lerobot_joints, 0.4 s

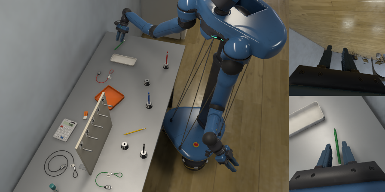R joints 74 41 56 36 -103 84, 358 -714 54, 51 29 -81, 48 -88 0, 30. L joints 41 -2 120 -51 -96 65, 241 586 96, -37 70 -61, -86 -50 -6, 30. Torso joints 668. Base. Camera 898 853 1476, -26 -54 -80, -89 46 -2
{"right_j1.pos": 73.7, "right_j2.pos": 41.1, "right_j3.pos": 56.1, "right_j4.pos": 35.8, "right_j5.pos": -103.4, "right_j6.pos": 84.1, "right_grip.pos": 32, "left_j1.pos": 41.4, "left_j2.pos": -2.0, "left_j3.pos": 119.5, "left_j4.pos": -50.8, "left_j5.pos": -96.5, "left_j6.pos": 64.6, "left_grip.pos": 32, "t1.pos": 667.8, "forward.pos": 0.0, "left.pos": 0.0, "turn_left.pos": 0.0}

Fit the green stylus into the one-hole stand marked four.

{"right_j1.pos": 73.2, "right_j2.pos": 40.3, "right_j3.pos": 51.9, "right_j4.pos": 35.4, "right_j5.pos": -98.9, "right_j6.pos": 81.7, "right_grip.pos": 32, "left_j1.pos": 41.4, "left_j2.pos": -2.0, "left_j3.pos": 119.5, "left_j4.pos": -50.8, "left_j5.pos": -96.5, "left_j6.pos": 64.6, "left_grip.pos": 32, "t1.pos": 667.8, "forward.pos": 0.0, "left.pos": 0.1, "turn_left.pos": 0.0}
